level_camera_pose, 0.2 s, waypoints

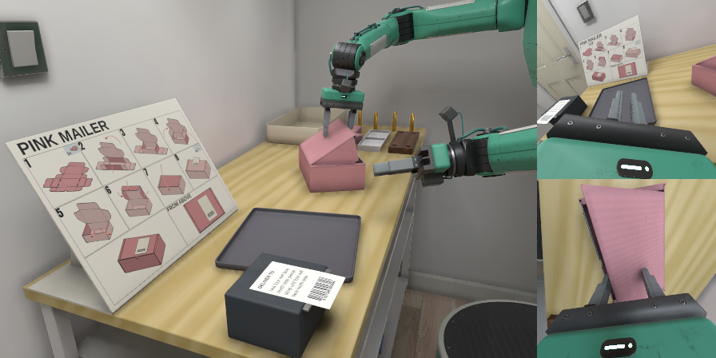R 184 281 1141, -13 99 0, -99 -12 -6, 55. L 213 271 782, -98 15 13, 19 49 85, 14. Base. Camera 407, -1 34 94, 100 4 0
R546570535487599500401488494055 L553568445402515513519549585014 B500500500

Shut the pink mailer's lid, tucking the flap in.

R547574536477597499403477495054 L549568433403514518523562575014
